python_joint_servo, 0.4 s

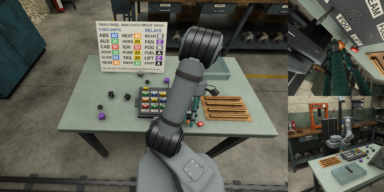R joints -43 68 27 111 -43 93 -135, 304 -38 56, -61 0 -79, 79 0 -61, 34. Torso joints 621. Base. Head 2 54. Camera 13 171 646, 59 2 -81, 3 -100 0
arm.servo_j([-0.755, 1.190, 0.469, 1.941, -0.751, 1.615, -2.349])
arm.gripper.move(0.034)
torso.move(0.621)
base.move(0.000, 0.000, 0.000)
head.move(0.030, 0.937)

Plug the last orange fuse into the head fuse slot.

arm.servo_j([-0.733, 1.133, 0.503, 1.874, -0.752, 1.663, -2.322])
arm.gripper.move(0.032)
head.move(0.028, 0.936)
